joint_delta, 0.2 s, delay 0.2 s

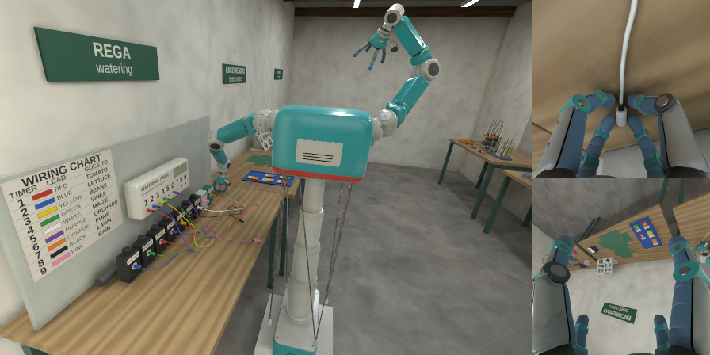R joints 131 64 -41 91 114 -116 -26, 286 -185 875, 57 28 -77, -26 95 15, 126, tips 0 -73 123, 72 0 123, 0 72 123, -72 0 123. L joints 12 67 -53 68 62 -38 26, 311 639 16, 13 21 -97, -96 -23 -18, 25, tips 0 19 123, 19 0 123, 0 -19 124, -20 0 124. Torso joints 666. Base. Camera -1243 -17 777, 91 19 -36, 23 -97 5

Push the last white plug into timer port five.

R501498499498499500500500 L501491499485505506491486t500494500i492500500m500508500r509500499 B500500500
